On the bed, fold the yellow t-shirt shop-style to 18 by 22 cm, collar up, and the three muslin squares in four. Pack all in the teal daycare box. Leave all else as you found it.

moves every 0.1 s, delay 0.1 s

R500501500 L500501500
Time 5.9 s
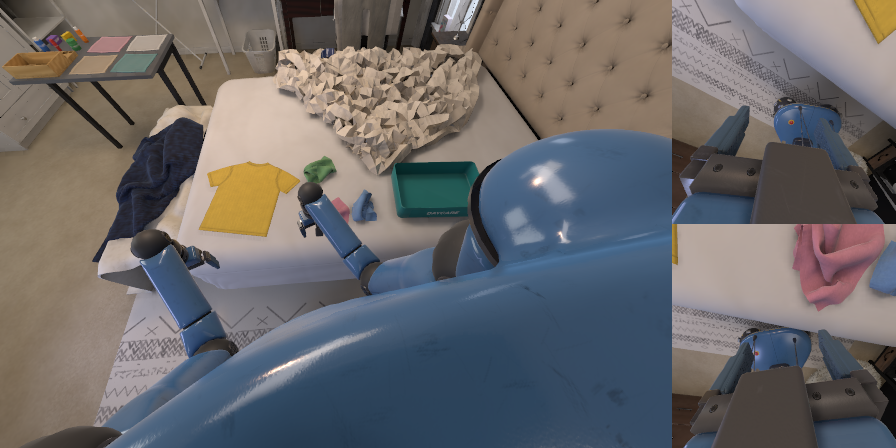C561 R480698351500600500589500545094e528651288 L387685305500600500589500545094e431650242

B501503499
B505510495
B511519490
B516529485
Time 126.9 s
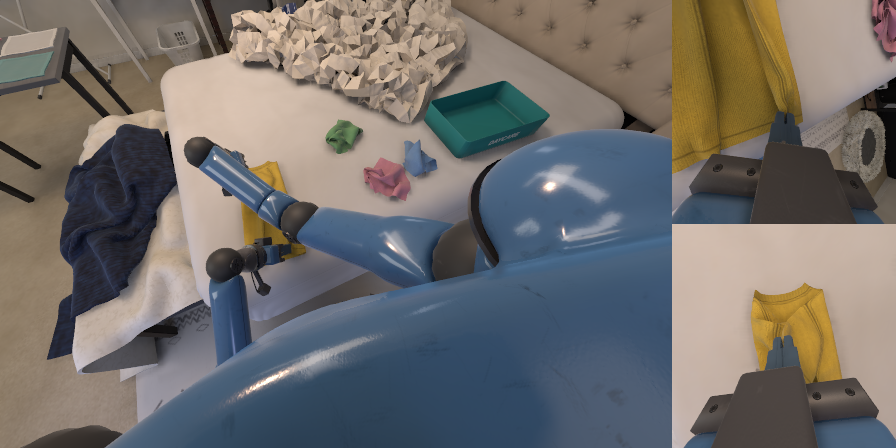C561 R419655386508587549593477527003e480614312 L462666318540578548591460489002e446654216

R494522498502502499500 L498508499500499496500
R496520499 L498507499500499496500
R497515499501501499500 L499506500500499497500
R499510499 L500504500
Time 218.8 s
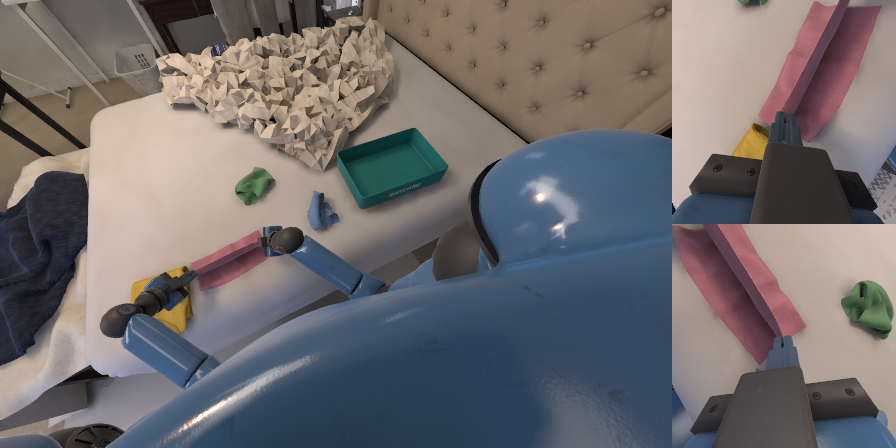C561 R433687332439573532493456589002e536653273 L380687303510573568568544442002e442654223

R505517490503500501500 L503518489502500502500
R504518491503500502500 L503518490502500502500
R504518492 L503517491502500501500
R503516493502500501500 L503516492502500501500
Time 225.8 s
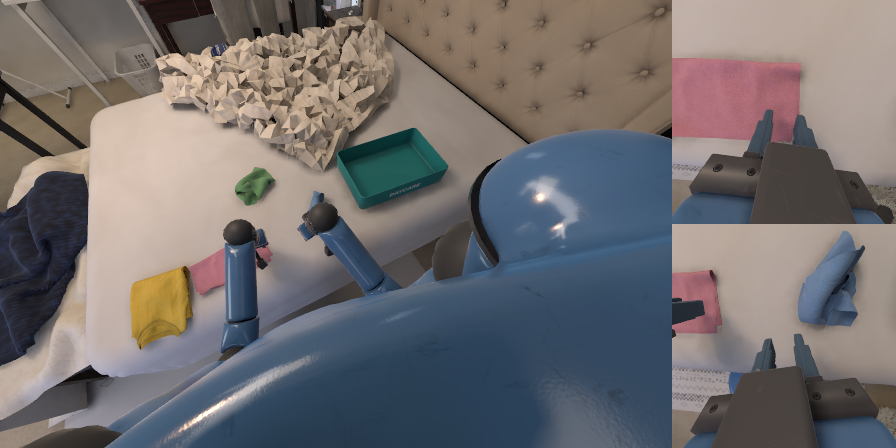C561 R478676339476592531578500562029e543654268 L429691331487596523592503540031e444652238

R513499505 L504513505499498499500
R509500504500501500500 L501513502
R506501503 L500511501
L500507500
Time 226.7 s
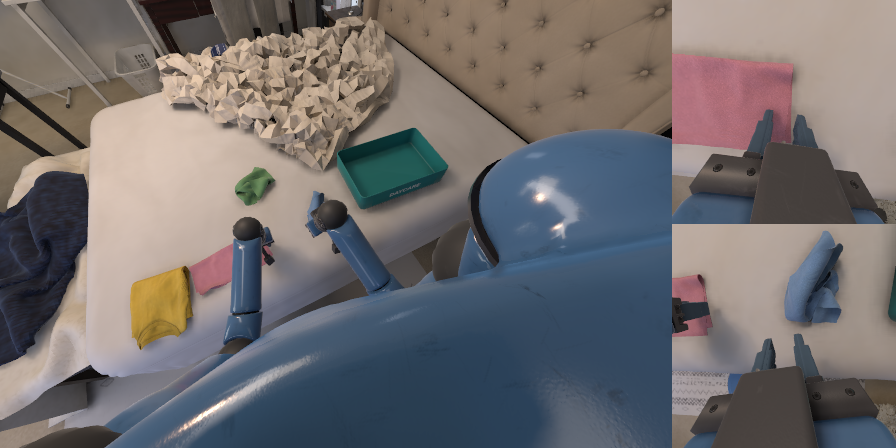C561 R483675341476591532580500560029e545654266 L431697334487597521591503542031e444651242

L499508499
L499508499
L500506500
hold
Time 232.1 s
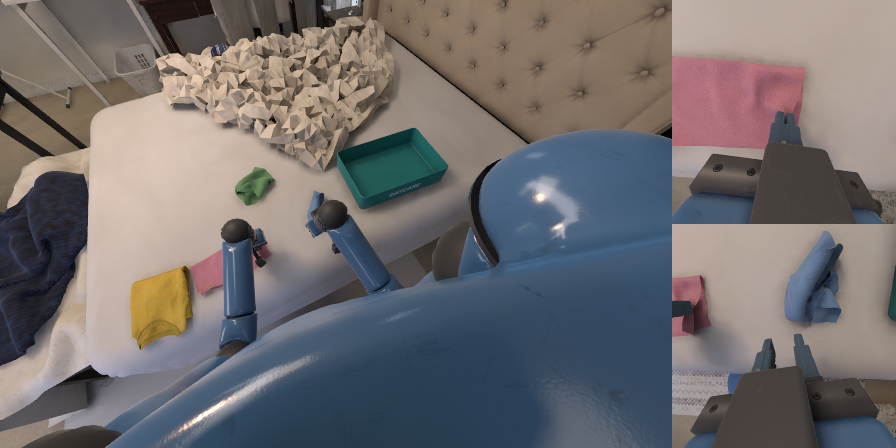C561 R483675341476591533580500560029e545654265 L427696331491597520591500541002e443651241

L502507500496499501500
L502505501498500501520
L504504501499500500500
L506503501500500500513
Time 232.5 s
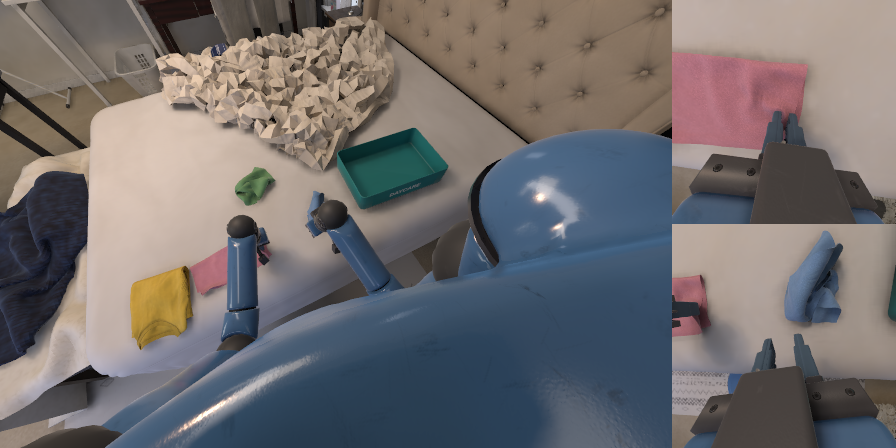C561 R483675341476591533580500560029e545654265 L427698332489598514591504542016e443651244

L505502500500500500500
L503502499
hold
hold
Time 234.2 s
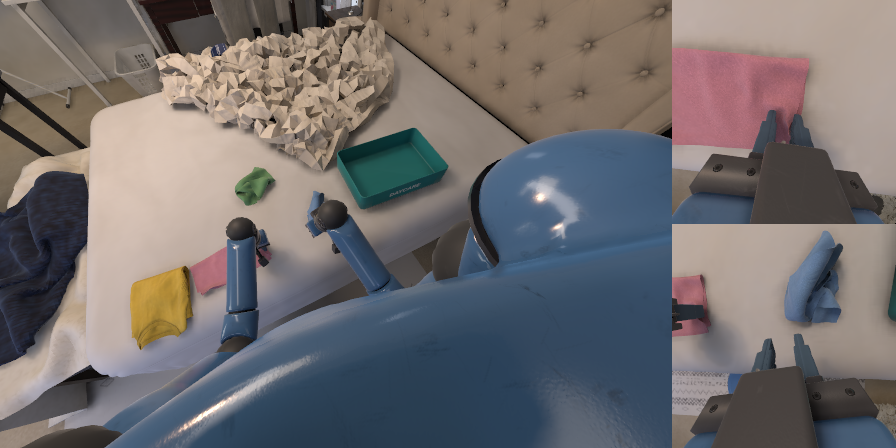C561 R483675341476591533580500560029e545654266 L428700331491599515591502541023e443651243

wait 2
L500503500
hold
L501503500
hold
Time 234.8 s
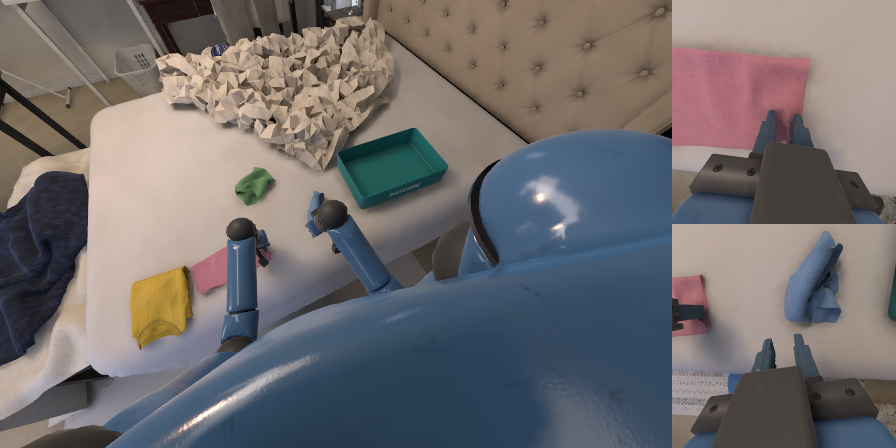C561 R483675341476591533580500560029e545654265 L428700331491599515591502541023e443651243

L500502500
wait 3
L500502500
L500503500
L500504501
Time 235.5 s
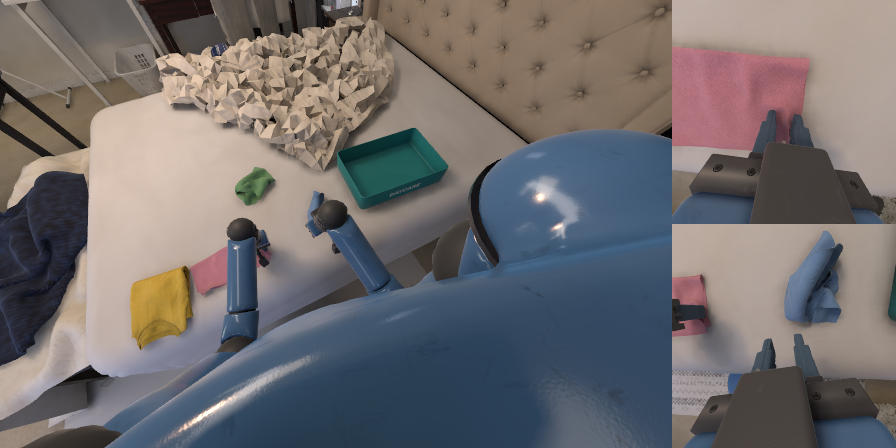C561 R483675341476591533580500560029e545654266 L428701331491599515591502541023e443651243

L500504501
hold
hold
hold
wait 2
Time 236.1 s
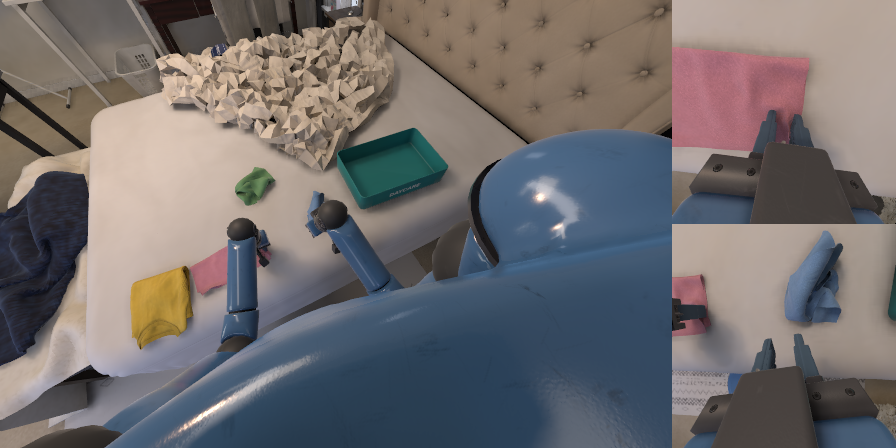C561 R483675341476591533580500560029e545654266 L428701331492599515591502541023e442651243

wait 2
L499505500500500500496
hold
L498504500500500501490
L497504499500500501495
hold
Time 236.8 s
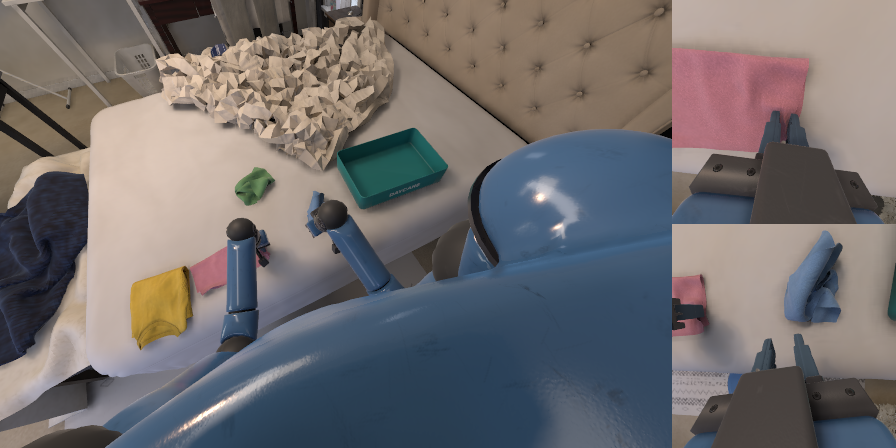C561 R483675341476591533580500560029e545654266 L427701331492599515591502541014e442651243

L497505499
L497505499500500500494
hold
L497504498
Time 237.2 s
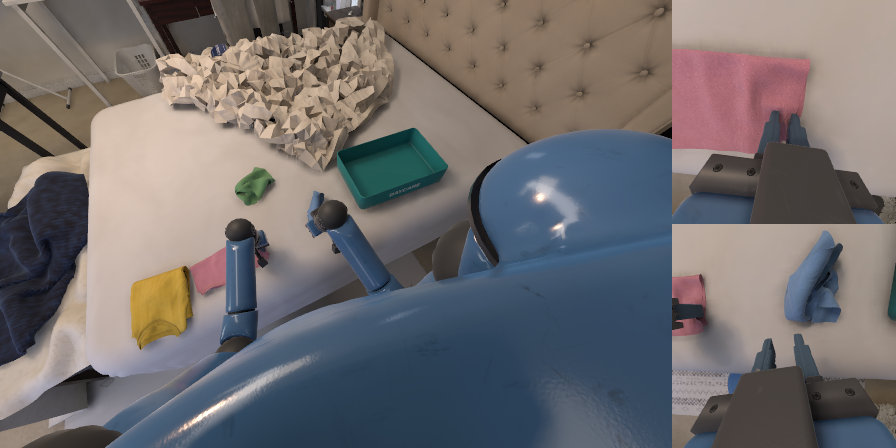C561 R483675341476591533580500560029e545654266 L427701331492599515591501541015e442651243

L497505498500500501497
L497505498
hold
L497505498
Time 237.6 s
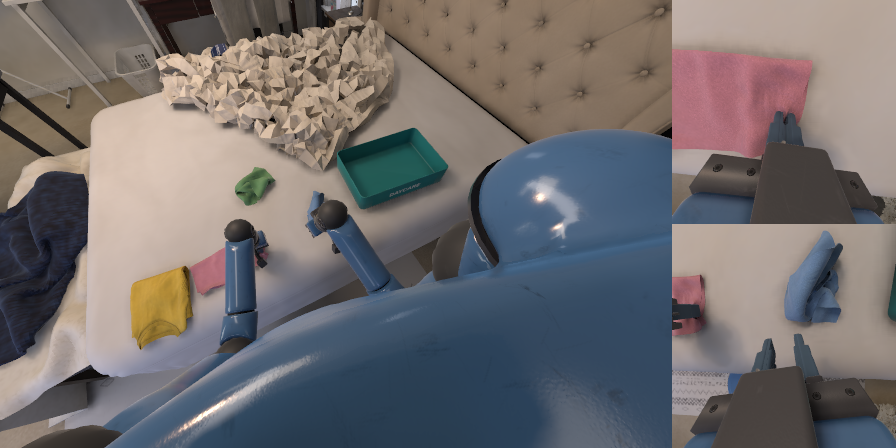C561 R483675341476591533580500560029e545654266 L426701331492598516591501541004e442651243

hold
L497505498
hold
hold
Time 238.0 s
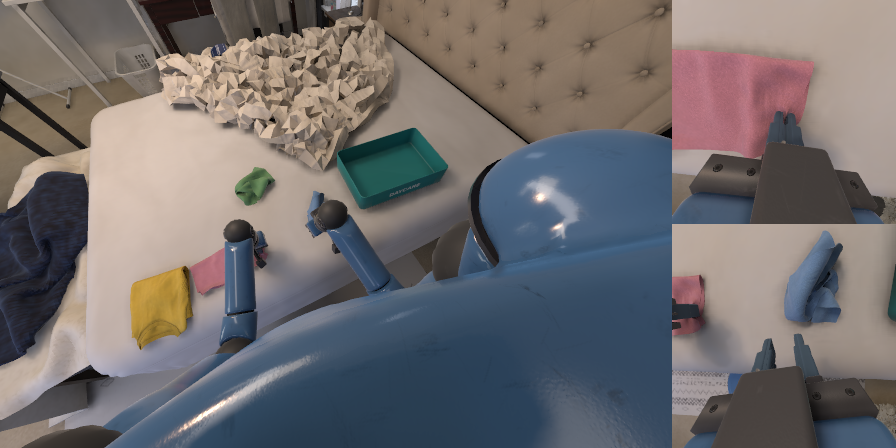C561 R483675341476591533580500560029e545654266 L426701330492598516591501541004e442651242

L499506499
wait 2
L498502499500500500500
L498498498502500500500
L498491498504500499500
L498485499505501498500
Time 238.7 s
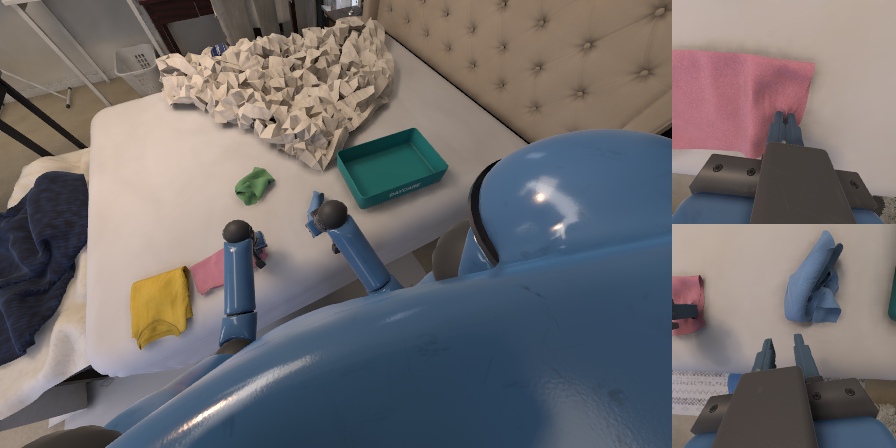C561 R483675341476591532580500560029e545654265 L426700330492598517591501541004e442651241

L498486499505501499500
L499491499503500499500
L500496500
L500500501501500500500
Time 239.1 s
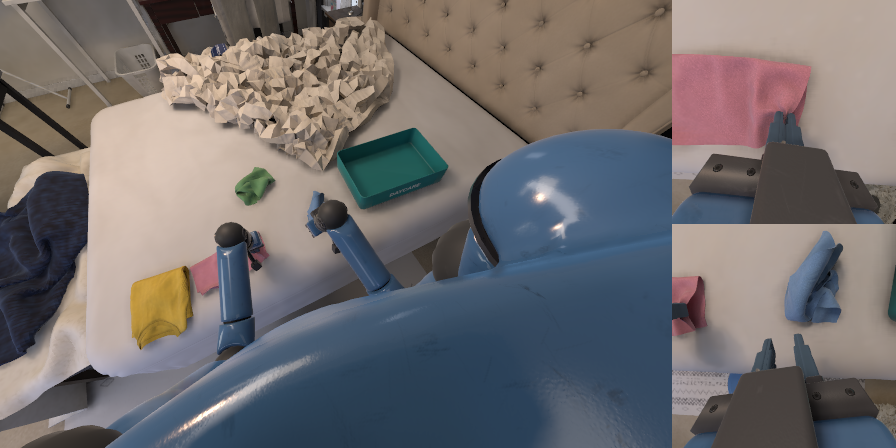C561 R483675341476591533580500560029e545654266 L425695329494597523592496540004e442652238

hold
hold
hold
L500502500499500500500
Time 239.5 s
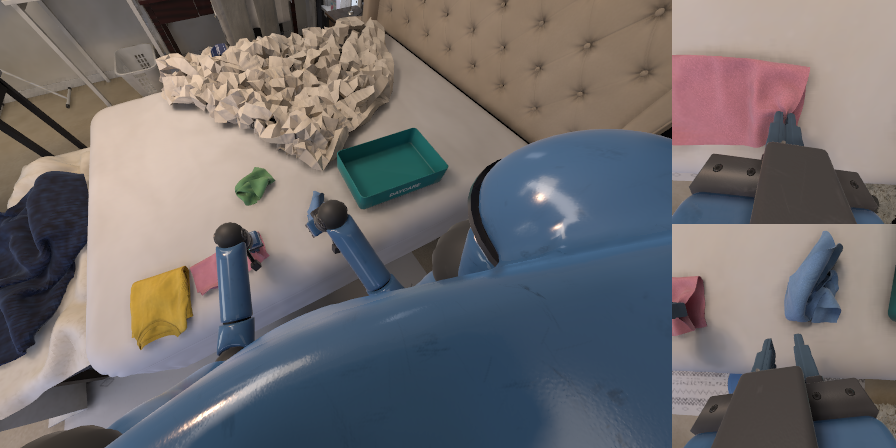C561 R483675341476591533580500560029e545654266 L425694329494597524592495540004e442652238

L500504500498500501500
L500506500497500501500
L500507500496499501500
L501507501495499502500
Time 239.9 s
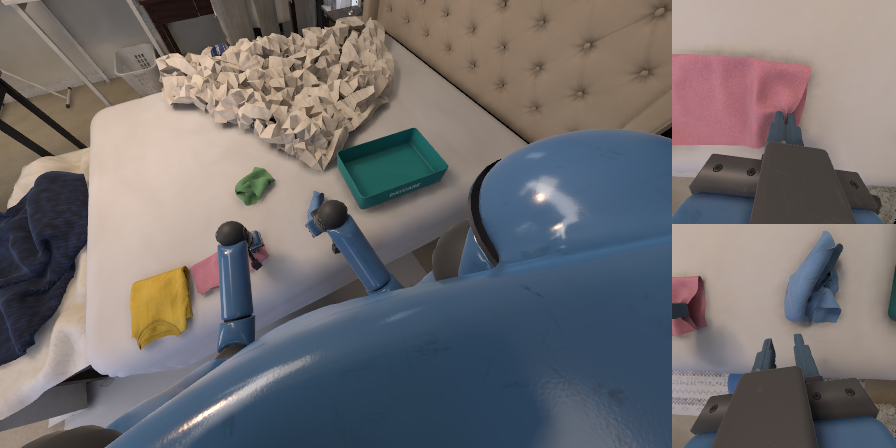C561 R483675341476591533580500560029e545654266 L425696329493598520592498540004e442652239

L501507501496499502504
L502505502497500502500
L503503502497500502517
L504501503498499503500
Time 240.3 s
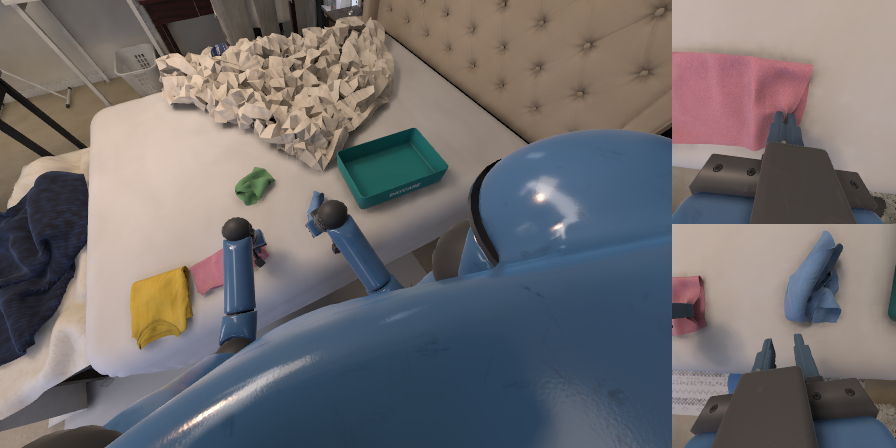C561 R483675341476591533580500560029e545654265 L426698330490598515591503541004e442651242

L507501503499499504519
L509500503498499505500
L508499502498499505505
L507500502
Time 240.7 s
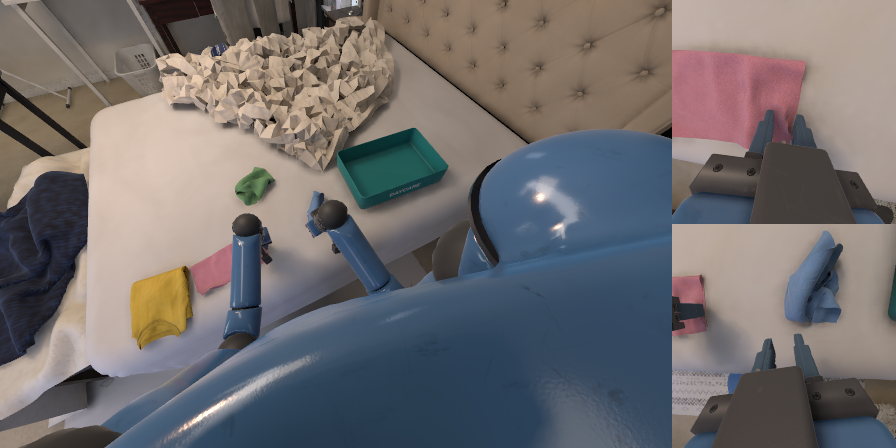C561 R483675341476591533580500560029e545654266 L429697331483598512590510542034e443651245

L506502502499500501500
L504503501
L503504500
L502503500
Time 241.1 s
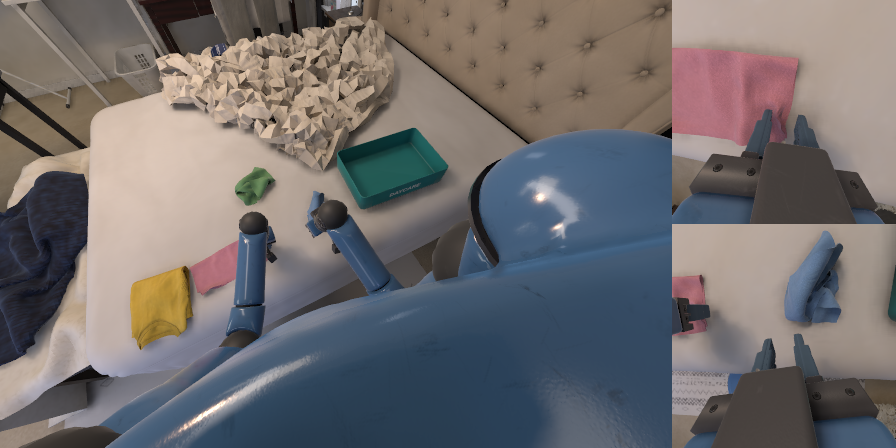C561 R483675341476591533580500560029e545654265 L431698332482598510590512542034e444650246

hold
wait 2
L498503499
L496505498
L495506498
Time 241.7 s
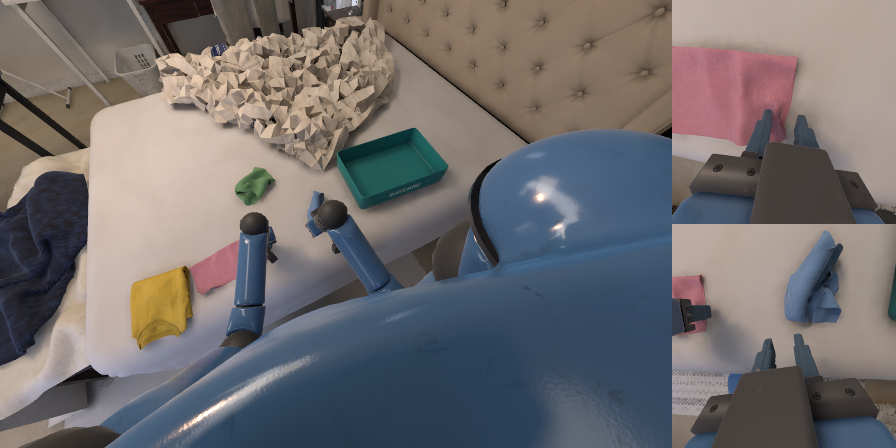C561 R483675341476591532580500560029e545654265 L431699332482598511590512542034e444650246

L495505498
L496504498
hold
hold
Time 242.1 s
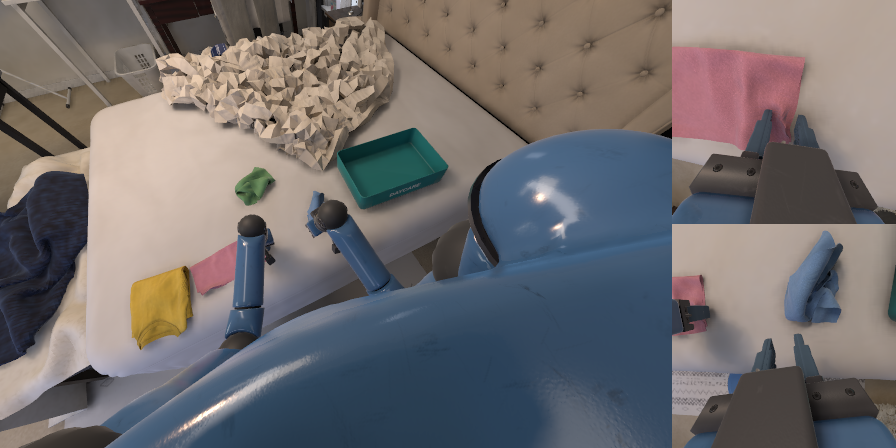C561 R483675341476591533580500560029e545654265 L429700331482598511590512542034e444651245

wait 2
L500502500
L500503500
L500503500
L500504500500500500503
L500504500500500500503
L500504500500500500503
L500504500500500500503
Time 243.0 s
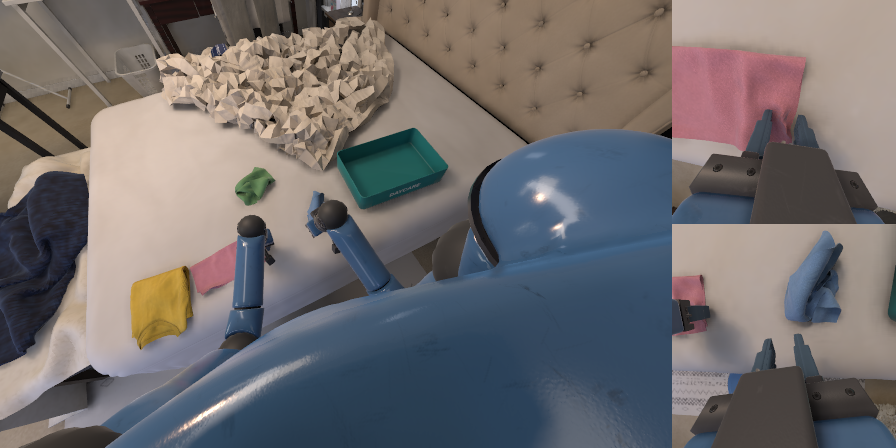C561 R483675341476591533580500560029e545654266 L429700331482598511590512542035e444651245

hold
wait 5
L500504501500500501495
L499504500
L499504500499499501491
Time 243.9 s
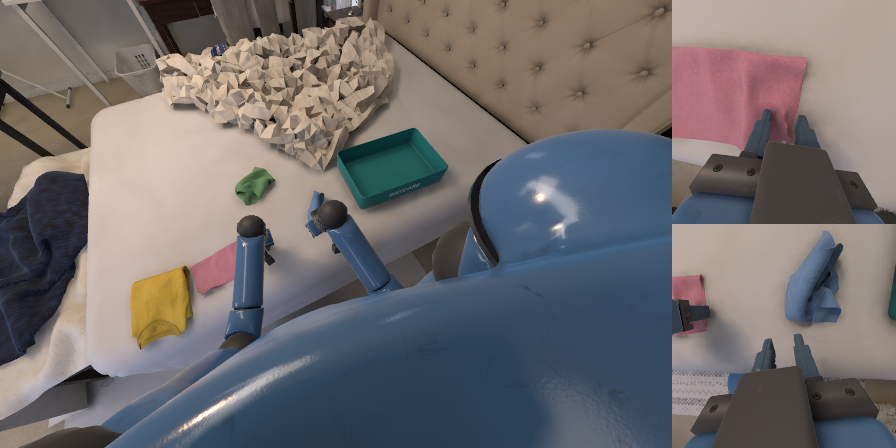C561 R483675341476591533580500560029e545654266 L429700331482598511590512542036e444651245

L498504500499499502500
L497503499499500502495
L496503499499500502500
L496503499499499502495
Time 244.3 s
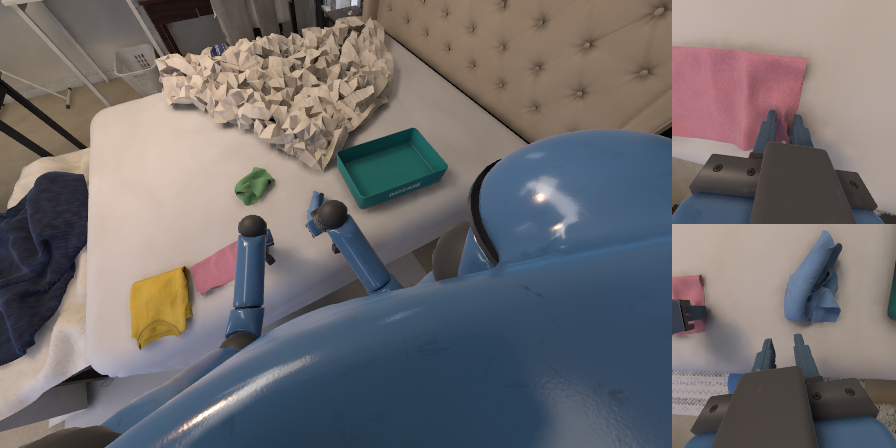C561 R483675341476591533580500560029e544654266 L428701331480598510590514542023e444650245

L496503499
L497503499500500502495
L496503499
L497503499499500502494
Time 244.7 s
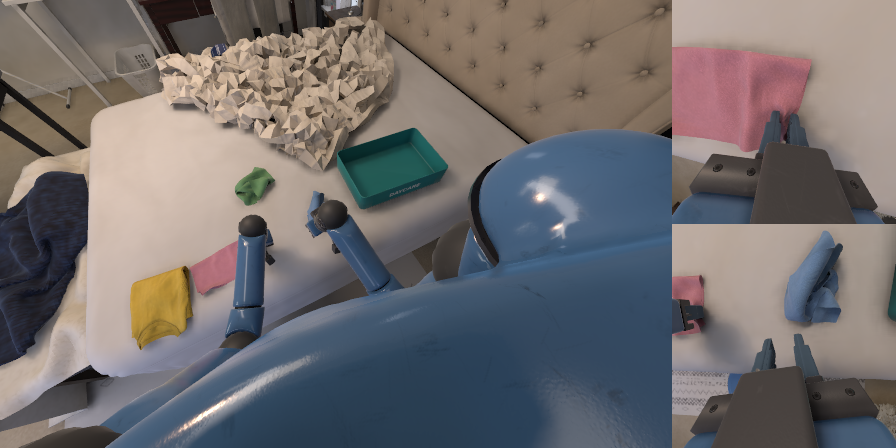C561 R483675341476591533580500560029e545654266 L427701330478597509589516543014e444650245

L497503499
L498503499499499502497
L497503498
L498503498499500501500
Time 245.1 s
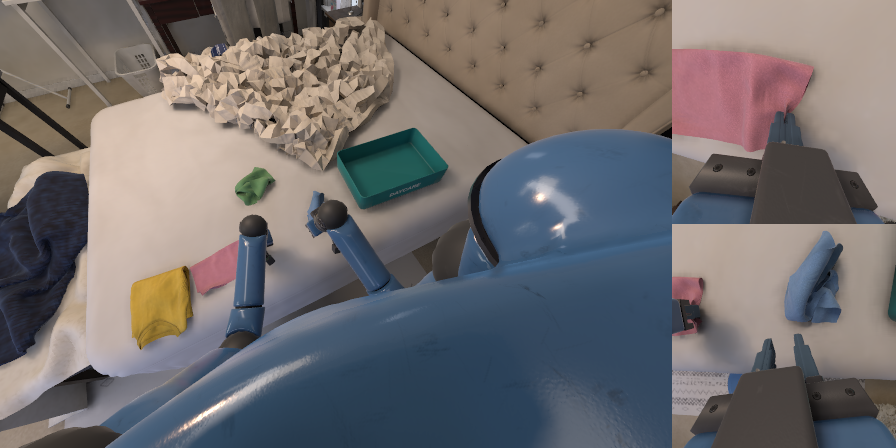C561 R483675341476591533580500560029e545654266 L426701330476597508588519543003e444650246

L498503499499500501500
L498503499499500501500
L498502499499500501490
hold
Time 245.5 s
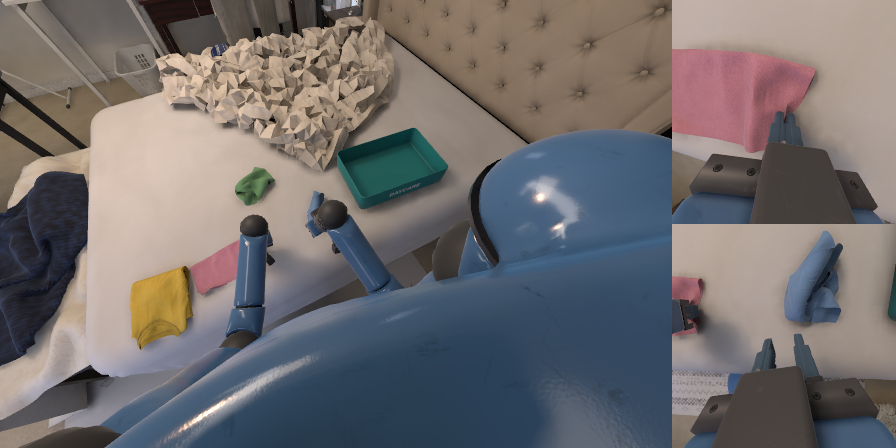C561 R483675341476591533580500560029e545654266 L426701330474596507588520543003e444650246

L499503500
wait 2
L499502500
L499500500501500499500
L499496499501500498500
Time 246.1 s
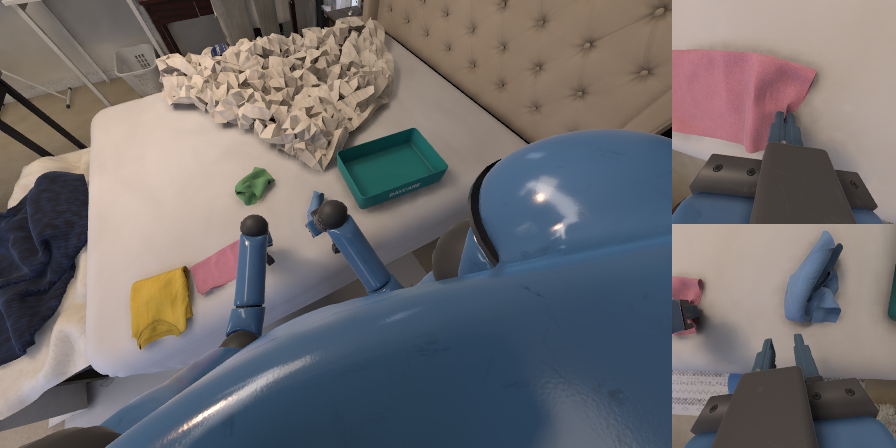C561 R483675341476591533580500560029e545654266 L425701329474596507588521543003e444650246

L498492499501500498500
L498490499501500498500
L499489499501500498500
L499490499501501498500
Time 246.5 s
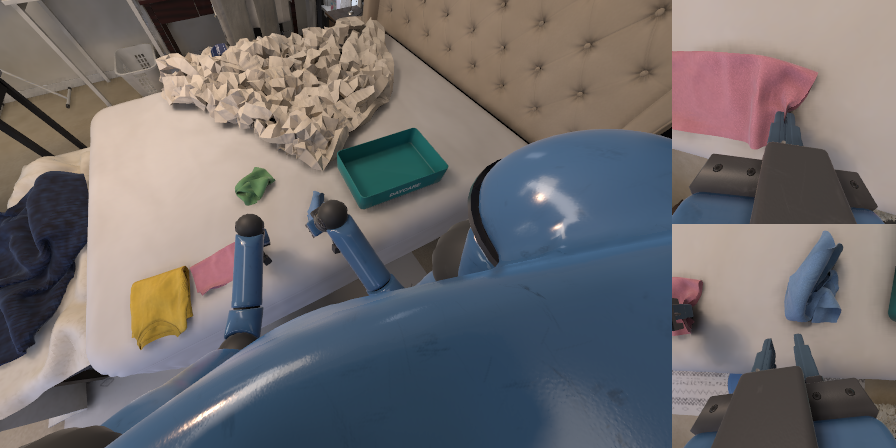C561 R483675341476591532580500560029e545654266 L425697329477597508589518543003e444651245

L499492499501501498500
L499494499501500498500
L499497500
L499499500
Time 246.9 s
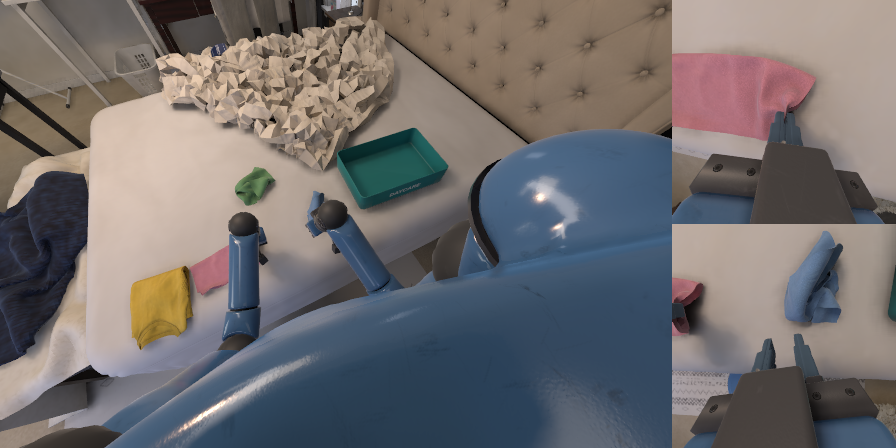C561 R483675341476591533580500560029e545654266 L424693328480597510589514543003e443651244

hold
hold
hold
L499498499500500499500
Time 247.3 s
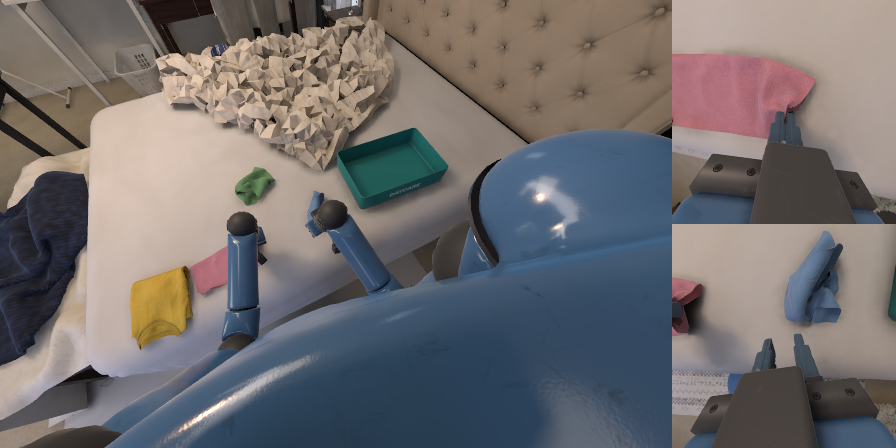C561 R483675341476591532580500560029e545654265 L424692328480597510589514543003e443651244

L497495498501500498500
L495491496501501497500
L492487495502501496500
L489485494502501496500
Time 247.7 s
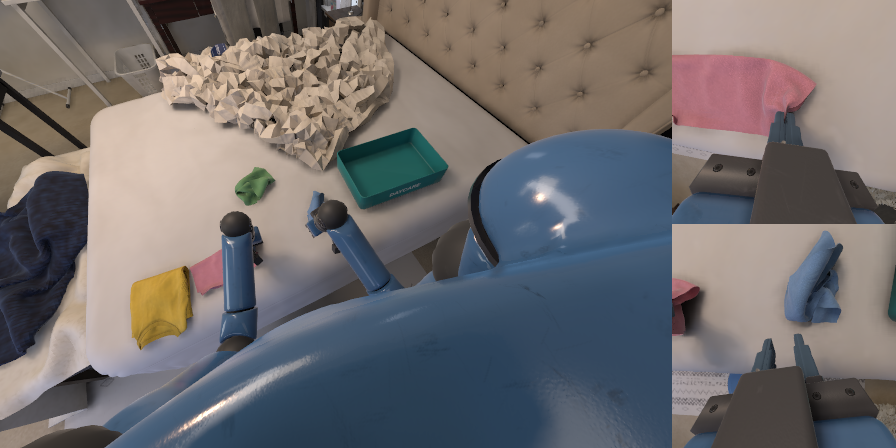C561 R483675341476591532580500560029e545654265 L422689327483598511590511542003e443651243

L487485492502501495500
L486487491503501494500
L485488491503501493500
L483490490503501493500
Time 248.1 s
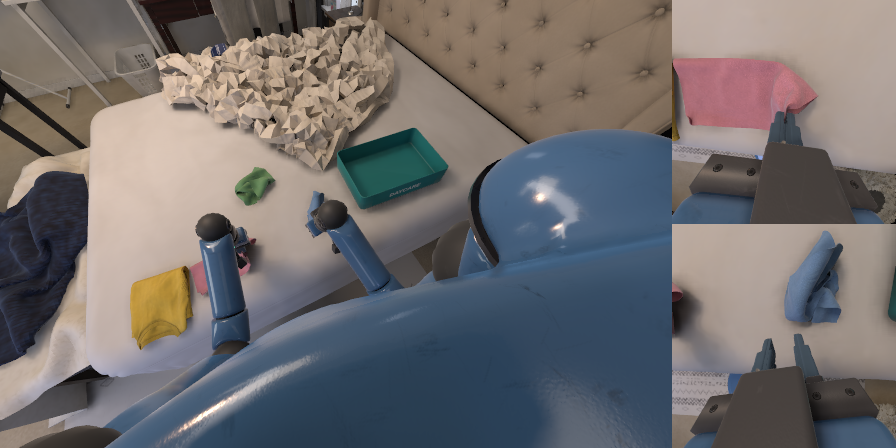C561 R483675341476591532580500560029e545654265 L417682324492598516591501541003e440651241

L482491489503501493500
L482494489503502492500
L481496489504502492500
L481499488504501492500
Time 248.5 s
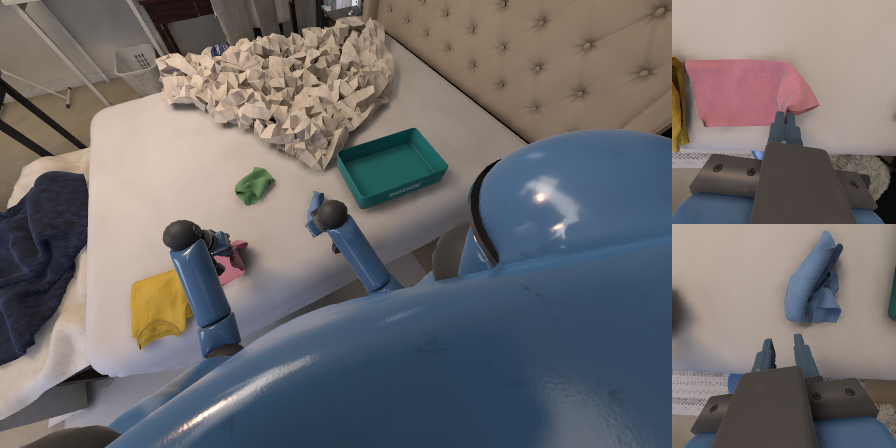C561 R483675341476591532580500560029e545654266 L409678319504598520592488538003e437652239

L481500488503501492500
L480500488503502492500
L480501489504502492500
L481505489504501492500
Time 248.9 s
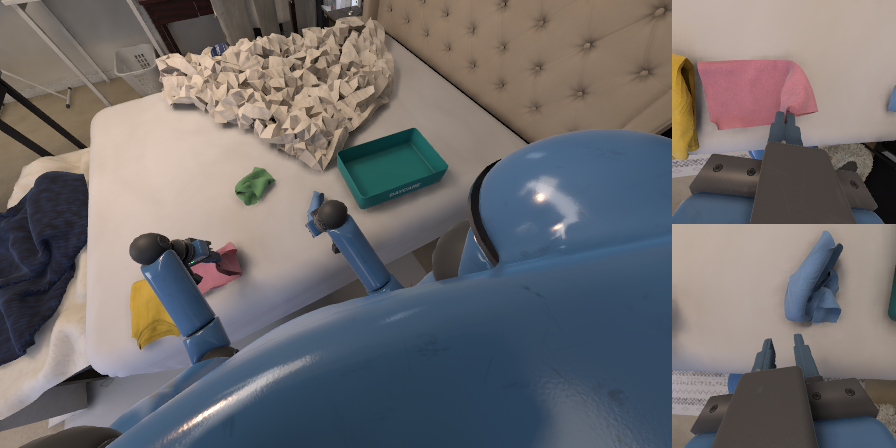C561 R483675341476591532580500560029e545654266 L400678314516595525590475535003e434651238

L482508489504501492500
L482511489503501492500
L483513489503502492500
L484514490504502492500
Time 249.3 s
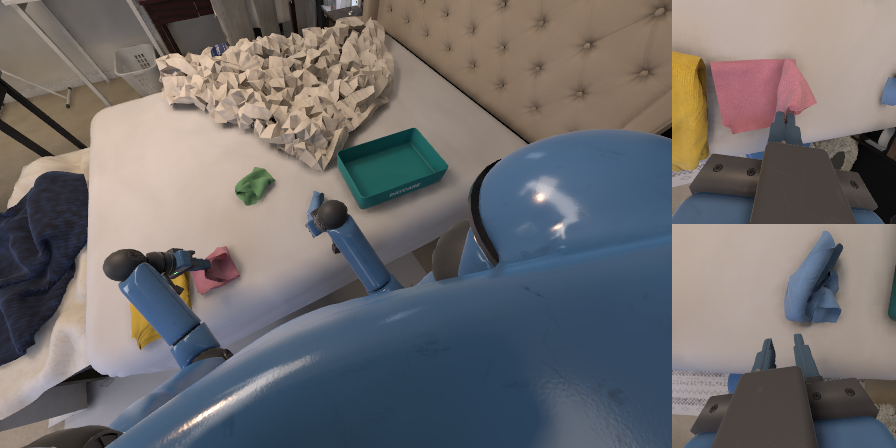C561 R483675341476591533580500560029e545654266 L392681309529591530587462532003e430651237

L485515491504501493500
L487515492503501493500
L490514494503501494500
L493511496502501496500
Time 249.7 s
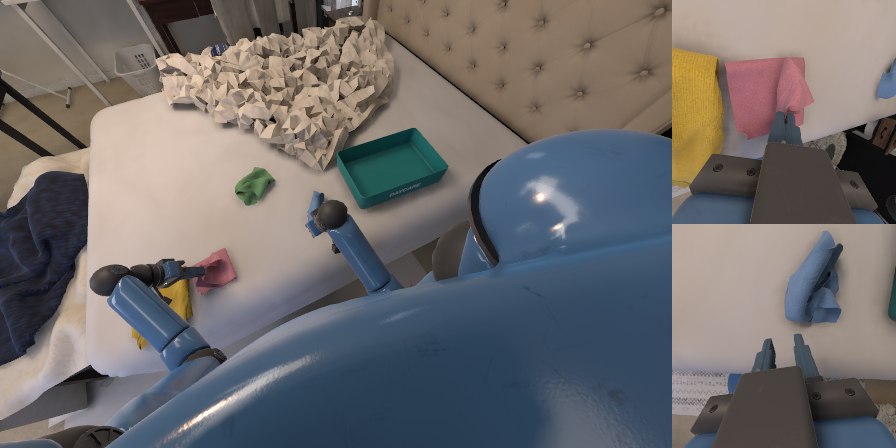C561 R483675341476591533580500560029e545654266 L386687305540585534583451527003e426650237

L495508497501501498500
L498504499500500499500
L500502500
hold
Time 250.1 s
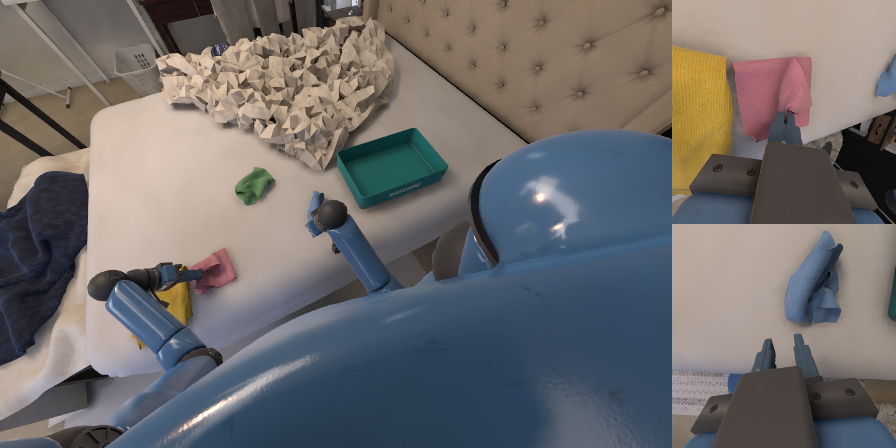C561 R483675341476591533580500560029e545654265 L384690304543583535581448526003e423650237

hold
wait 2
R496501499500498500497
R490501497501495499495
R483502494501491499500
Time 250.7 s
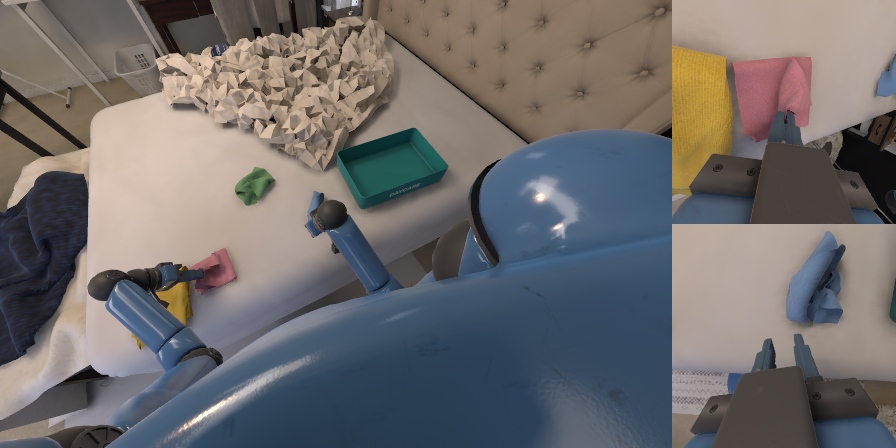C561 R482675341475591532579500561029e545654266 L384690304542584535581448526003e423650237

R476502491501488500500
R471503490501485501496
R470504490501484501493
R469504490500484501500
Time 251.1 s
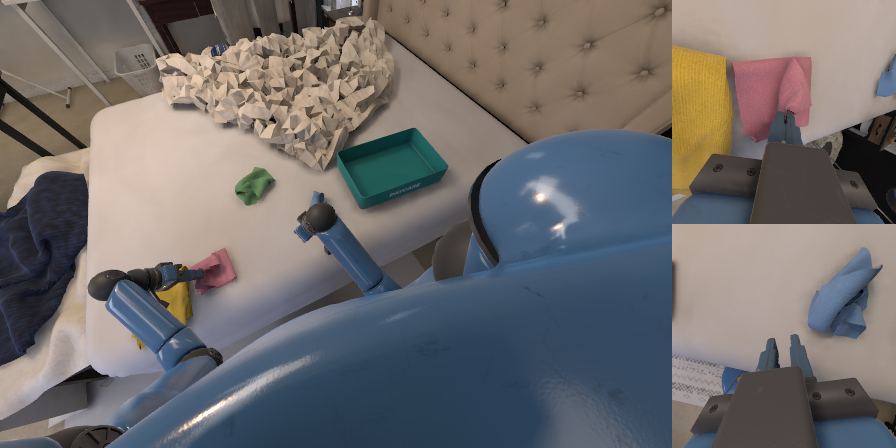C561 R471676337470591529566498575017e543654268 L384690304542584535581448526003e424650237

R468504490500484501496
R468505490501485502500
R469506490501485503497
R469505490500485503500
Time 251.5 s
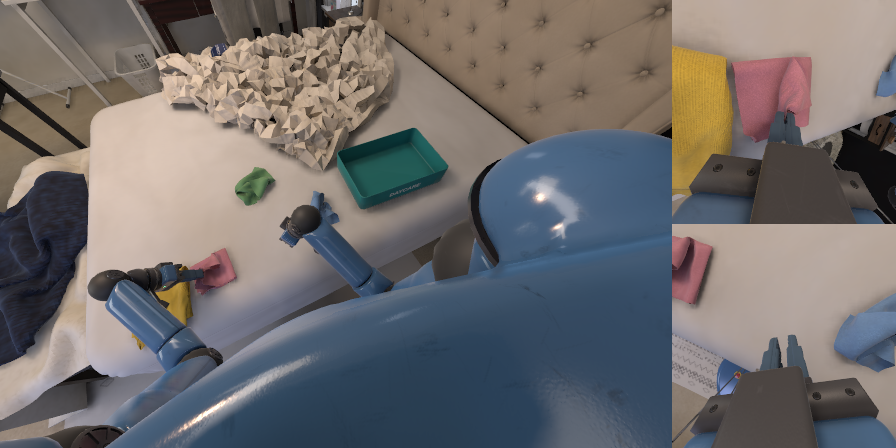C561 R457677333462590521546498589010e538654272 L384690304542584535581448526003e424650237

R470506491500485504500
R470507492500485505500
R470508492500486505500
R470509492501486507500
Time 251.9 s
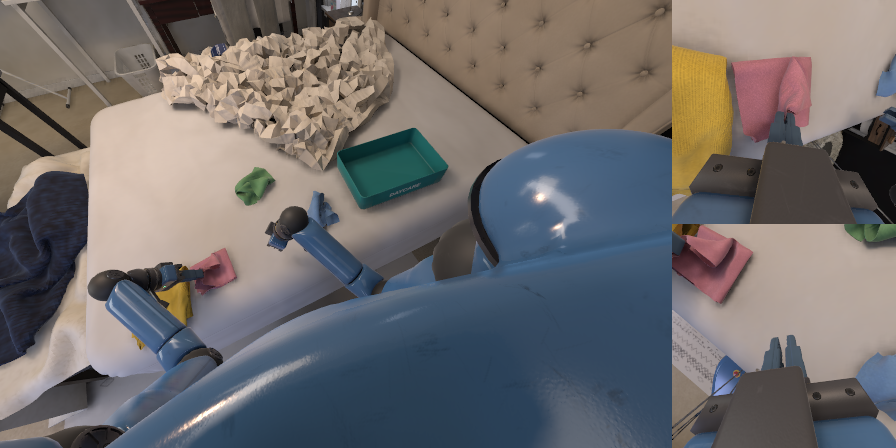C561 R444680329453587512525500597010e533653276 L384690304542584535581448526003e424650237

R471511493501486508496
R471512494501486509500
R471512493501486510490
R471513492500487509500
